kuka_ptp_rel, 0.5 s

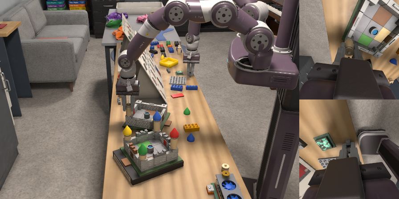R joints 29 49 37 88 0 6 50, 362 -357 17, 0 0 -100, -98 -17 0, 11. L joints 8 56 23 64 0 37 -86, 544 254 96, 0 0 -100, -98 -22 0, 24. Torso joints 805. Base. Camera 154 1337 770, 23 -84 -48, -97 -26 0

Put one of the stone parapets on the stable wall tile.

R: PTP_REL {A1 0.03, A2 -0.02, A3 0.01, A4 0.02, A5 -0.08, A6 -0.02, A7 0.05}
R: GRIP(0.1)
L: PTP_REL {A1 -0.08, A2 0.23, A3 -0.11, A4 -0.24, A5 -0.12, A6 0.18, A7 0.18}
L: GRIP(37.5)
